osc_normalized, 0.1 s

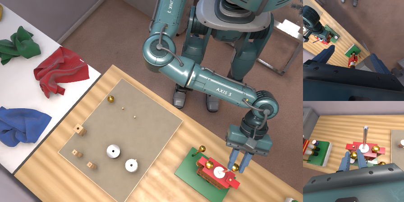R 601 -26 1029, 69 -12 -71, -17 -99 0, 22. L 513 205 1315, 0 0 -100, 0 100 0, 110. Base. Camera 686 -264 1767, -34 -4 -94, -11 99 0

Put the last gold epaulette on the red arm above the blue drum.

[0.005, 0.000, 0.001, 0.000, 0.000, 0.000, 0.78, 0.000, 0.000, 0.000, 0.000, 0.000, 0.000, -1.00, 0.000, 0.000, 0.000]
